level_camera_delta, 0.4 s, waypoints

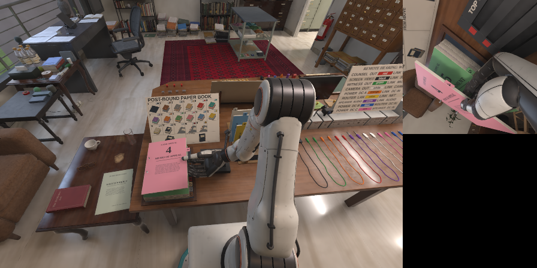R -79 702 471, -100 -8 -5, -8 99 8, 1, tips 21 53 177, 29 76 178, 5 75 177, -18 72 172, -39 75 155. Base. Camera 802, 0 73 68, 100 0 0

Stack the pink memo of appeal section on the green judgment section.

R494506498503500466503t500499500i500501500m500501500r500502500l500502500
